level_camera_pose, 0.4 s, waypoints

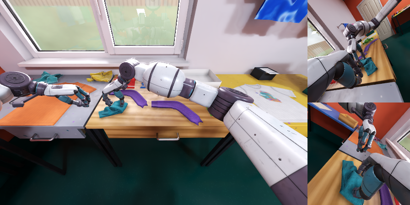R -235 427 464, -3 100 -1, -99 -3 14, 52, tips 21 22 153, 30 94 155, 6 95 155. L -390 397 426, 33 93 15, -86 37 -35, 0, tips 19 -52 152, 31 -65 154, 6 -65 154. Base. Head 0 42. Camera 1222, 0 67 74, 100 0 0
R441607366497600499401497514052t500500500i500500500m500500500 L402599357533593515414537465000t500500500i500500500m500500500 B500500500 E500500

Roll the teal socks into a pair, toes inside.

R441609366499600499401499514052 Lt502498500i500502499
